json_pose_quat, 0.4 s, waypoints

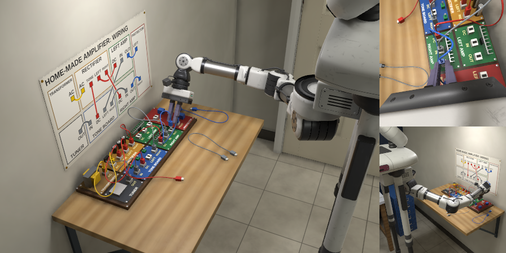R 772 -158 70, 0 59 -81, 100 0 0, 13. Base. Camera 150 935 959, 36 -72 -59, -90 -43 -3
{"arm": {"position": [0.772, -0.158, 0.070], "rotation": [0.218, -0.673, -0.672, -0.219], "gripper": 0.013}, "base": [0.000, 0.000, 0.000]}

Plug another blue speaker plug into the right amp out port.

{"arm": {"position": [0.773, -0.158, 0.057], "rotation": [0.217, -0.676, -0.669, -0.219], "gripper": 0.000}}
